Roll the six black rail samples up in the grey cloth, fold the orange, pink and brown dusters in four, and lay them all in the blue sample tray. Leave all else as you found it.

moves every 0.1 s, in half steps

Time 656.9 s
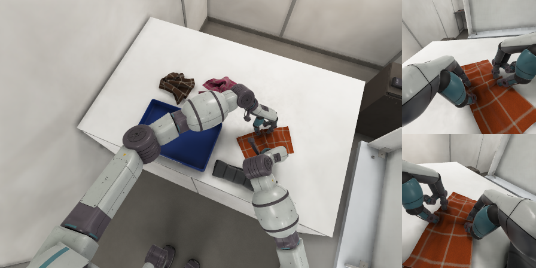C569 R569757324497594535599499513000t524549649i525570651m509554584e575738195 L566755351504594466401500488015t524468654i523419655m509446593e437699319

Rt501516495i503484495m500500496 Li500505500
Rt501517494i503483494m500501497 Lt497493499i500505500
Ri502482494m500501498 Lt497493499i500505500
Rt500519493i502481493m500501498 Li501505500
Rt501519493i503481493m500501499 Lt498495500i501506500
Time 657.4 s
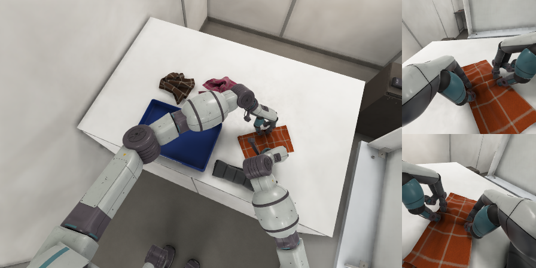C569 R569756324497594535599499512000t524549650i525570652m509555579e575738195 L566755351505594466401500487005t524461654i524426655m509446593e437699319

Rt501520492 Lt498495500i501506500
Rt501521492i503480492 Lt497495500i500506500
Ri503480492 Lt497500499i501506499
Li501507499
Lt497498499i501504499
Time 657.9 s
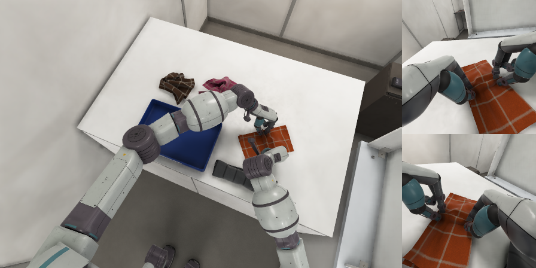C569 R569756324497594535599498512000t523549651i525569653m509556579e575738195 L566755351505594466401500487000t524458654i525434655m509446593e437699319

Rt501522492 Lt498488497i501510497m500500498
Lt499477493i503519492m500501496
Ri504479491 Lt500470489i505527487
Rt501522491 Lm500500496
Ri504478491 Lm500500496
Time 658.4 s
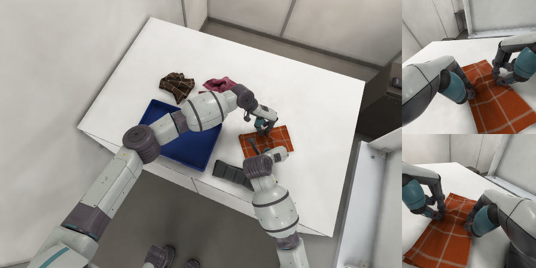C569 R569756324497594535599499512000t523549652i525570653m509556579e575738195 L566755351505594466401501487000t524456653i525436655m509446589e437699319

Lm500500496
Lt500472489m500500496
Lm500500496
Lm500500496
Lm500500496
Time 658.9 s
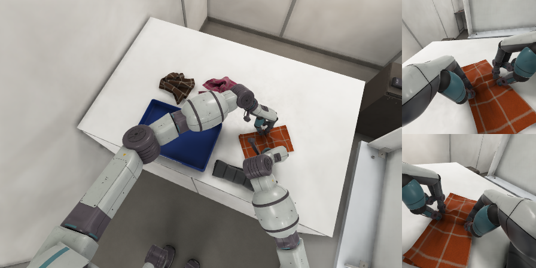C569 R569756324497594535599499512000t523549652i525570653m509556579e575738195 L566755351505594466401501487000t525456653i525436655m509446582e437699319

hold
Lm500499498
Lm500498498
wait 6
R502510502t501521492i504480492 L500512502t500474490i505526488
R502506502t501519492i503481492 L500508502t500475491i504524489
R502500502498500502500t501519493i503482493 L500502502t499476492i504523490
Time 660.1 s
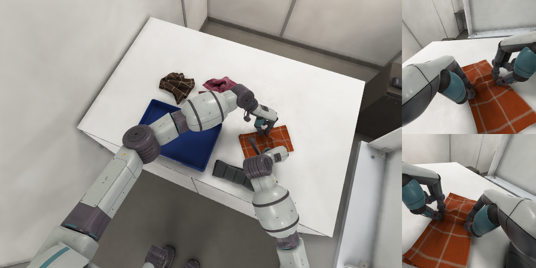C569 R569756324497594535599499512000t523549652i525569653m509556579e575738195 L566755351505594466401501487000t525455653i525435655m509444579e436699319

R502492502t500518493 L500496502
R500488502e507490505 L500490500t500477492i504523490
R500482500t500512496i501488496 L500486500t499478492
R502478500t499506498i500495498m500500499 L500480500500500502500
R502476502500498502500 L498476502500498502500i504523491e496480509
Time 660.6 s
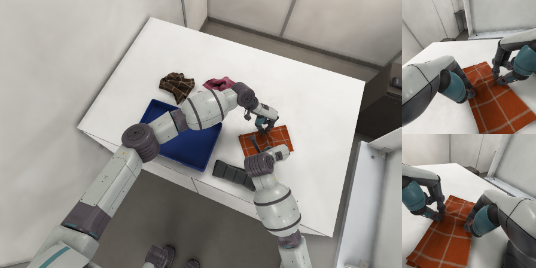C569 R569752324496594534599499512000t523548652i525570654m509556578e576736197 L566752351504594466401500487000t524455653i525435655m509444579e436698320

R501474506 L499472504
R501470506500496500500 L497472506500496500500
R499468506m500500501 L499470506t500477492i504523490
R501470504500496500500 L497470506i503523490
R501476504 L499474504500498500500
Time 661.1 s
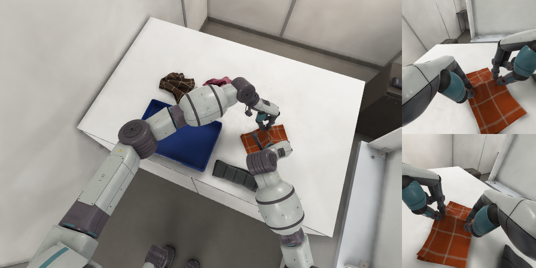C569 R569744326495594534599500516000t523548652i525570653m509556579e577734199 L565744352505594466401500485000t523454653i525434655m509444579e434694322

R501482504 L499482504
R500492502 L500492502
hold
L498502500
hold
R500500500
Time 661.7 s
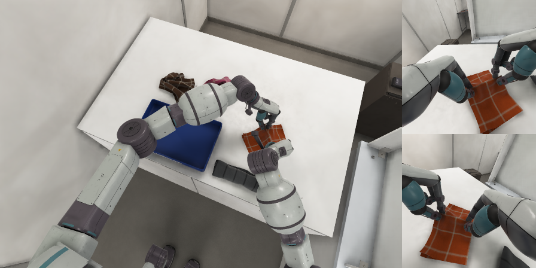C569 R570743326495594534599500516000t523548652i525570653m509556579e578733200 L565743353505594466401500484000t523454653i525434655m509444579e434693322

hold
hold
hold
hold
hold
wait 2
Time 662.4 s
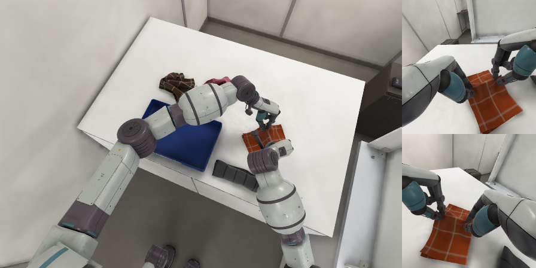C569 R570743326495594534599500516000t522549652i525571654m509556579e578733200 L565743353505594466401500484000t523454653i525434655m509444579e434693322

hold
hold
hold
hold
hold
hold
